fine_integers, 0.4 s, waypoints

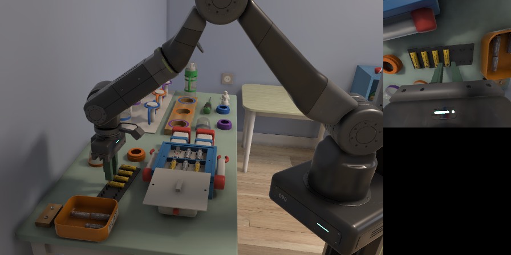R 534 -374 48, 0 0 -100, 71 70 0, 20. Base. Camera 776 386 585, -49 -75 -45, -85 53 4
53359,-37351,4786,-12154,-28966,-10,1965,0,0,0

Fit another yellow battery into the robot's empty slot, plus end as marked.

52588,-36520,1959,-12252,-28902,-21,1965,-19,-11,1
